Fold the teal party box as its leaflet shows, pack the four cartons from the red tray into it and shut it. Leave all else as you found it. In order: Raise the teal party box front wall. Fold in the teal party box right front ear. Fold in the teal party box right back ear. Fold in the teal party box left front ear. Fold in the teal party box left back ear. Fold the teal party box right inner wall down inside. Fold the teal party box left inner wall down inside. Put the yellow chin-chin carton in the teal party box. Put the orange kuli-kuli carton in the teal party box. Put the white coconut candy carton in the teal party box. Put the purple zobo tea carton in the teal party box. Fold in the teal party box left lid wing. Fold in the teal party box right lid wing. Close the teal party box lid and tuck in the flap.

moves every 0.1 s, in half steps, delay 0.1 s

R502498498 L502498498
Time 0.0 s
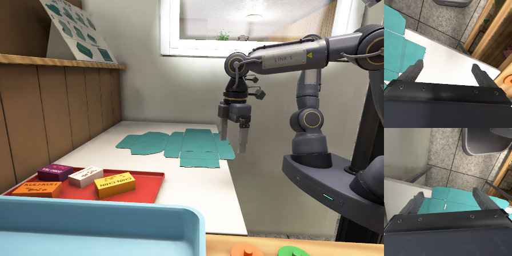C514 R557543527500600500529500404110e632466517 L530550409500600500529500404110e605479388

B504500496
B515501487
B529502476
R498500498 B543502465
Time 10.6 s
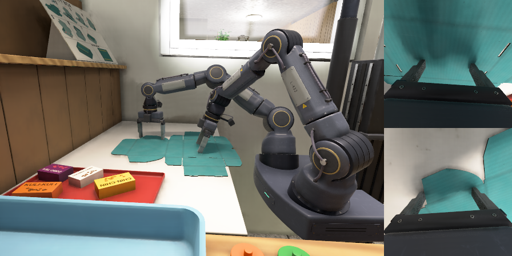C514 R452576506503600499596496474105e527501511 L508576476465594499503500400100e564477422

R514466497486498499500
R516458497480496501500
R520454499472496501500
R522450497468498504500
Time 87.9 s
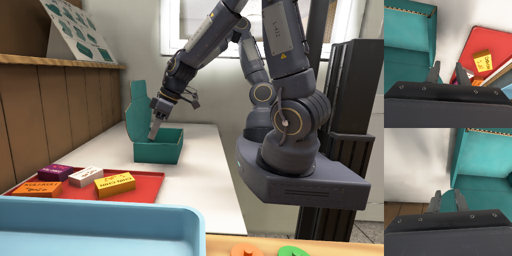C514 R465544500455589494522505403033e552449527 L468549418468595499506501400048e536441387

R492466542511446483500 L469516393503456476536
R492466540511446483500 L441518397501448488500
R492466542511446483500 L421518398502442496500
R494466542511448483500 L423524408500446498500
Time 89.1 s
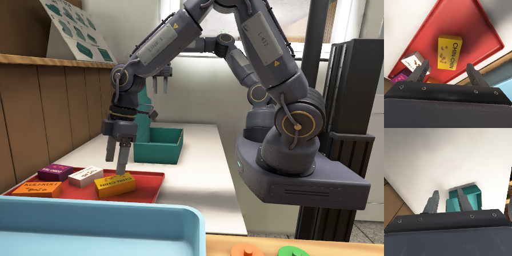C514 R459523528505600493599494485040e535466538 L448560386483598488558500418084e518452385

R499484518506476492500
hold
hold
hold
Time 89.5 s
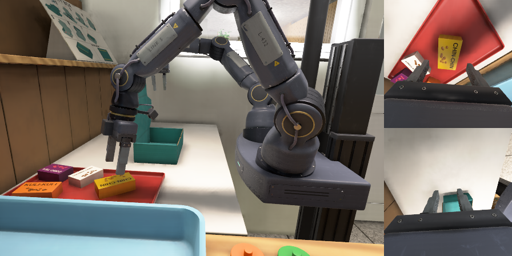C514 R458521530509599495599491495040e532468537 L448560386483598488558500418084e518452385

L502536498500502500500
L504570498500504500500
L504572498500504500500
L504552498
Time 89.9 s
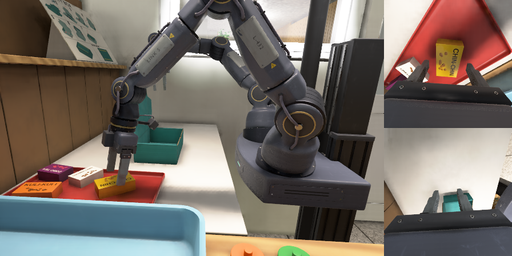C514 R458521530509600496599491495040e532468537 L449571386483598489556500417084e512456387

L504526498
L502506498500500500500
hold
L502498500500500500467
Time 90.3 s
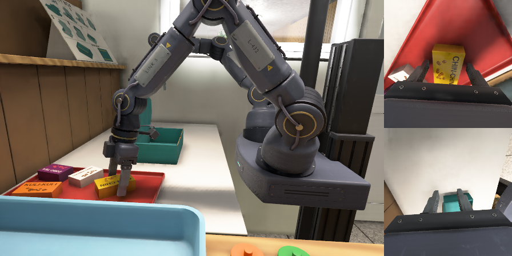C514 R458521530509600496599491495040e532468537 L449575386483598489556500417084e510458387

hold
hold
hold
hold
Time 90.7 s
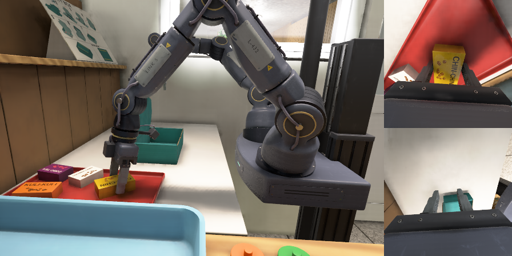C514 R458521530509600496599491495040e532468537 L449575386483598489556500417055e510458387

hold
hold
L500498498500500500495
hold
L502500500
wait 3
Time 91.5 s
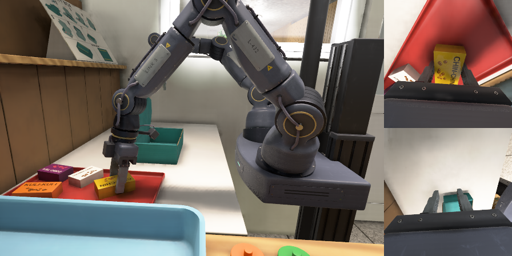C514 R458521530509600496599491495040e532468537 L449575386483598489556500417055e510458387

hold
L502462498
L504426500500502500500
L512412509500508500500
L527424525500518500500
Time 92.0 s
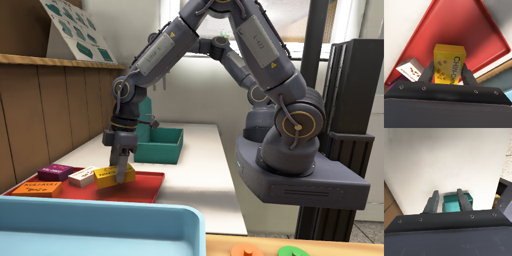C514 R458521530509600496599491495040e532468537 L450563387483598489554500416055e517452385

L555442549500538500500
L580462570500556500500
L586472586500562500500
L581478594500560500500
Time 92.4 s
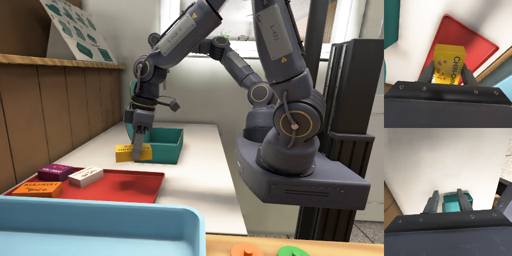C514 R458521530509599496599491495040e532468537 L464553401479598496520500402055e531444382

L559484603500546500500
L540490610500530500500
L520498619500516498500
L504500624
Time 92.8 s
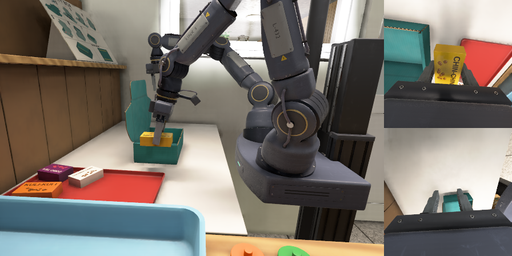C514 R458521530509600496599491495040e531468537 L473551424479598501495500400055e533443388

L496502624502502500500
L494502622
L494502626
L494502626
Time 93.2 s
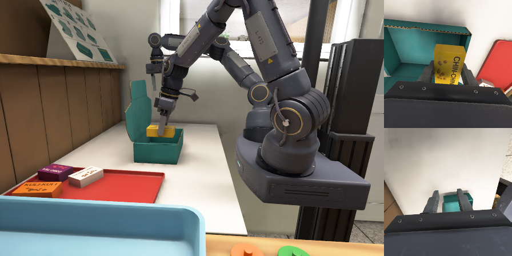C514 R458521530509600496599491495040e531468537 L472552452479598501495500400055e528447406

L494502624
L496502612
L499500568
L501498522
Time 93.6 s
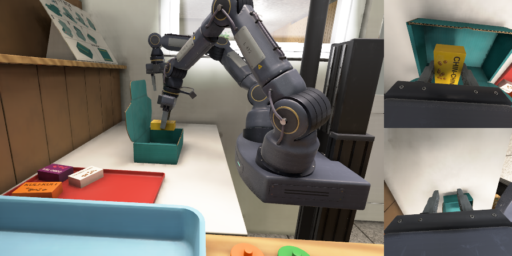C514 R458521531509600496599491495040e532468537 L471553474479598501495500400055e525455421

hold
L502498496
L502504498
L500536498
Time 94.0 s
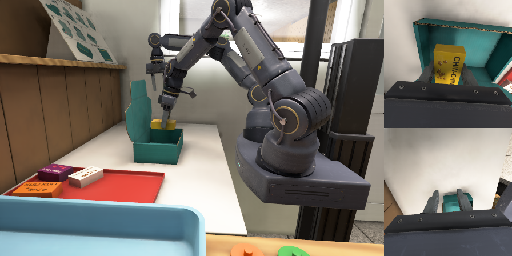C514 R458521530509600496599491495040e532468537 L471553475479598502495500400055e525455421

L498572496
L498588496
L498584496
L500562496
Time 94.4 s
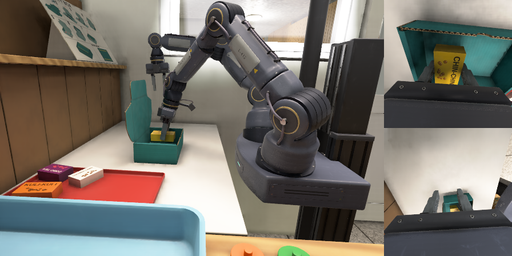C514 R458521530509600496599491495040e532468537 L470570475479598501495500400055e521462427

L502536496
L502514498
L502502498500500500515
hold
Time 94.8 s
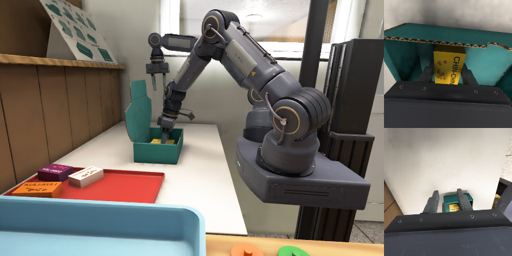C514 R458521530509600496599491495040e532468537 L470575474479598501495500400055e519464429

hold
hold
hold
hold
hold
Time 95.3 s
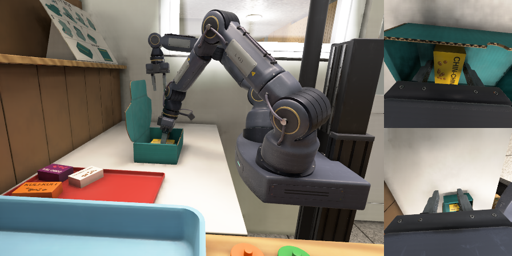C514 R458521530509600496599491495040e532468537 L470575474479598501495500400070e519464429

hold
L512452497
L520406497
L523390489
L523406473500500500503
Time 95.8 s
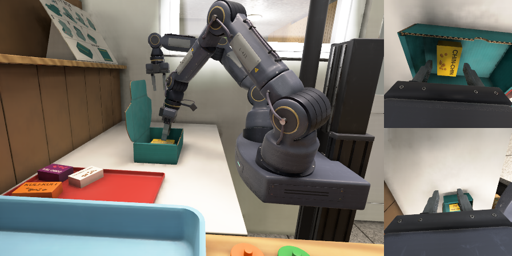C514 R458521530509600496599491495040e532468537 L473560473479598501495500400070e525456423

L513438435
L505468394500500500505
L501488370500498500500
L501494364498498500503
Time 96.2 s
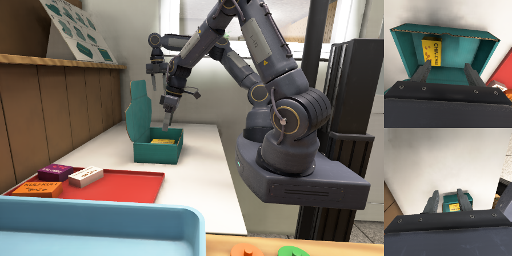C514 R458521530509599496599491495040e531468537 L475551454479598502495501400075e530447407

L501496360
L499496360500498498500
L491496360
L481498367500496500500
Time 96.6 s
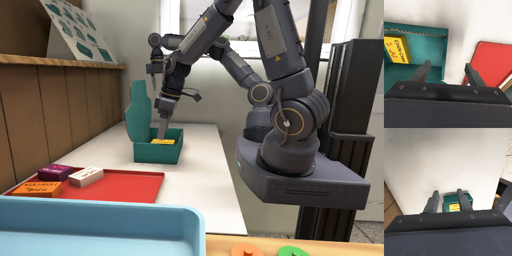C514 R458521530509599496599491495040e531468537 L474550425480598502496501400078e534442388

L460500374
L438502383498494500503
L416504390498492500500
L401506399498492500500
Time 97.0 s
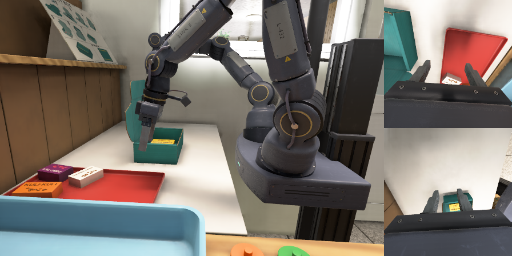C514 R458521530509600496599491495040e531468537 L461551399480598500500500400080e530444378

L386506414500494500500
L376504432500494502500
L369502445500492502500
L366502455500492502500
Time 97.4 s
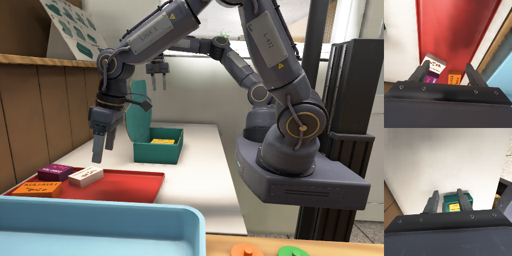C514 R458521530509600496599491495040e532468537 L434552384480598499505500400081e514455375

L372502460498494502500
L380502466498494502500
L405510473500494502500
L431528481
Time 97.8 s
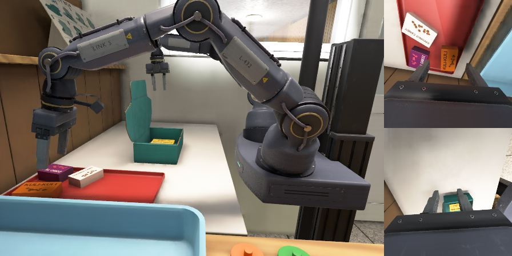C514 R458521530509600496599491495040e532467537 L409553376480598498510500400081e497474376

L461532490
L486516497
hold
hold
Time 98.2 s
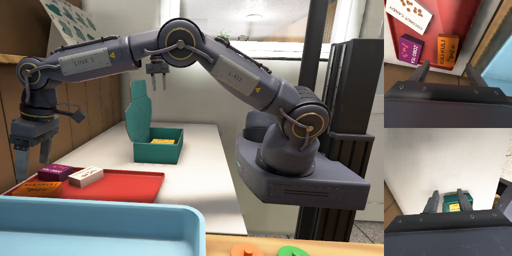C514 R458521530509600496599491495040e532467537 L404558374479598498510500401081e493482376

hold
hold
L500536502
L502568504500502500500
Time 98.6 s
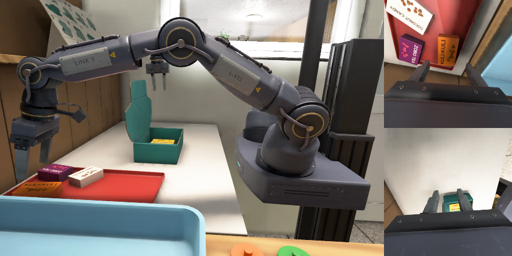C514 R458521530509600496599491495040e532467537 L404560375479598498510500401081e492483377

L502574502
L502550500
L504524500
L504506500
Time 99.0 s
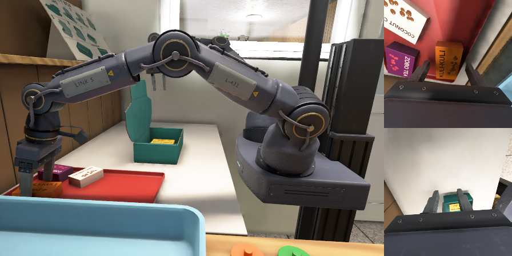C514 R458521530509600496599491495040e532467537 L404572375479598498509500400081e490487376

hold
L502498500500500500466
hold
hold
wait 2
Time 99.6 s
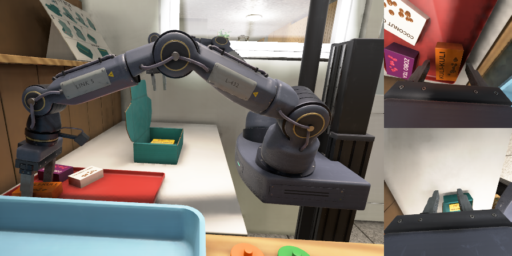C514 R458521530509600496599491495040e532467537 L404572375479598498509500400069e490487377

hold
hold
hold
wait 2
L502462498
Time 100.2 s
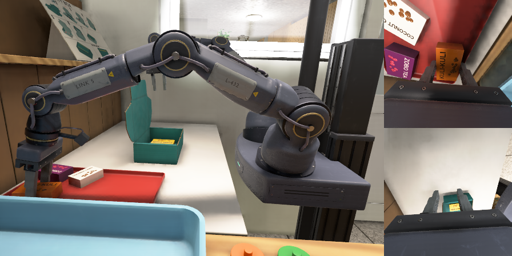C514 R458521530509600496599491495040e532467537 L404572375479598498509500400051e490487377

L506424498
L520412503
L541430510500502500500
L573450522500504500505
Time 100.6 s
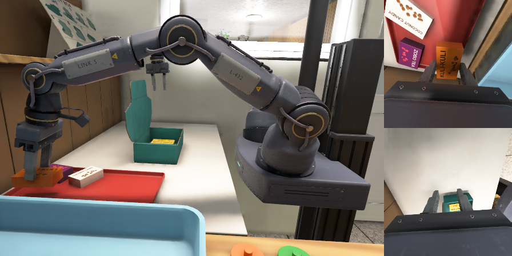C514 R458521530509600496599491495040e532467537 L408557376479598498509500400052e496476376

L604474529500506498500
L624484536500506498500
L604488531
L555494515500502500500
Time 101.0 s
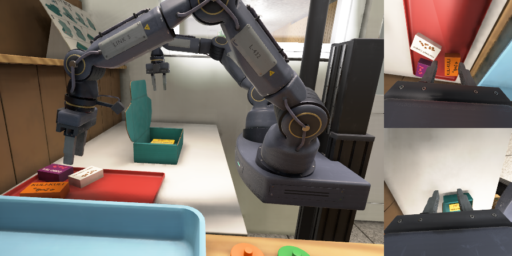C514 R459521530509599496599491495040e532468537 L430552383479598499505500400047e512457376

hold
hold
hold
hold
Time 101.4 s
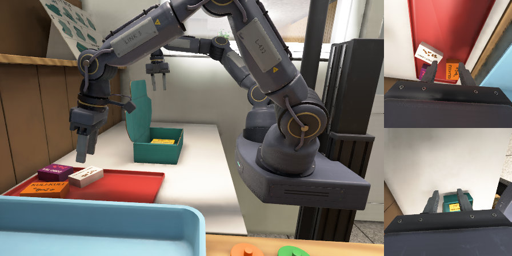C514 R458521530509599496599491495040e532468537 L432552383479598499505500400047e512457376

L461498486500496500515
L420500470500492500530
L404504465500490500500
L410504466500492500533
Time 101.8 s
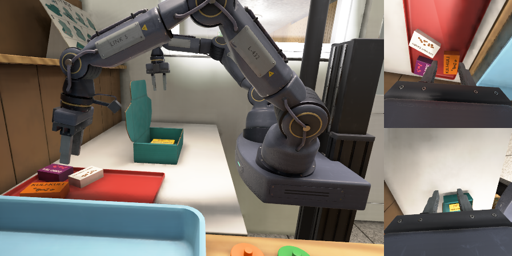C514 R458521530509600496599491495040e532468537 L418553378479598498509500400055e503466376

L437518477500494500500
L465532486
L486524495
hold
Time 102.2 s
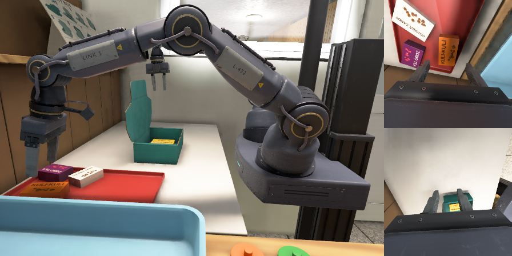C514 R458521530509600496599491495040e532467537 L408558375480598497512500401080e495477377

hold
hold
L504536498
L504570498
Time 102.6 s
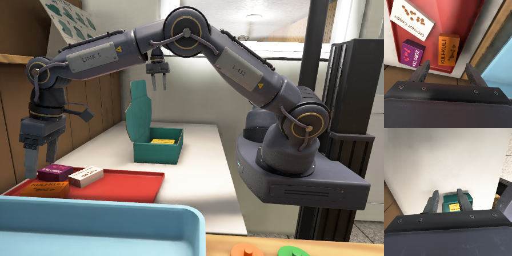C514 R458521530509600496599491495040e532467537 L408560375480598497512500401080e495478376

L504572500
L502548500
L502524500
hold
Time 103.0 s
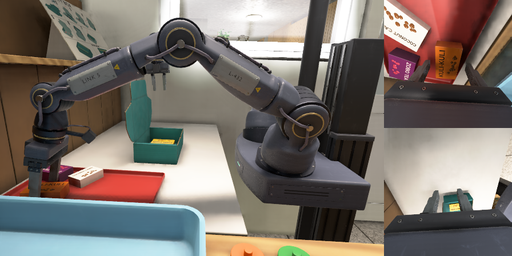C514 R458521530509600496599491495040e532467537 L408572375480598497512500401080e492483376

hold
L504498500500500502467
hold
L502498498
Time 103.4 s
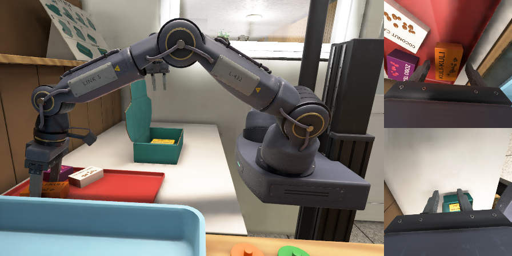C514 R458521530509600496599491495040e532467537 L409572375479598497512500401080e493482376

hold
hold
L502498500
hold
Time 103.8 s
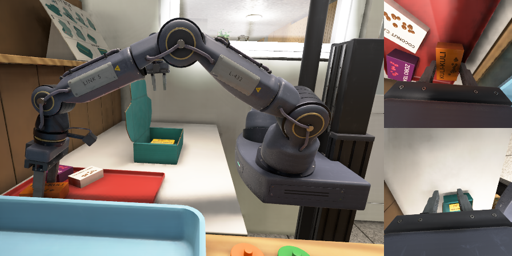C514 R458521530509600496599491495040e532467537 L408572375479598497512500401051e492482376

hold
L502498500500500500495
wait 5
L502462500
L504426500
L516414505
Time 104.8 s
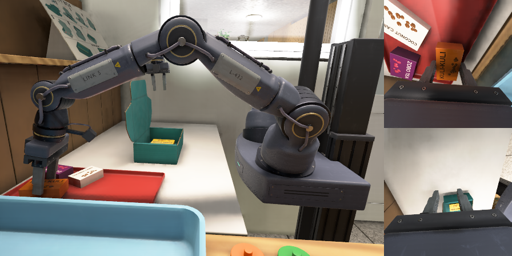C514 R458521530509600496599491495040e532467537 L408565375479598497512500401051e494478376

L537428510500502498500
L573450522500504498500
L608468535500506500500
L628480544502508500500
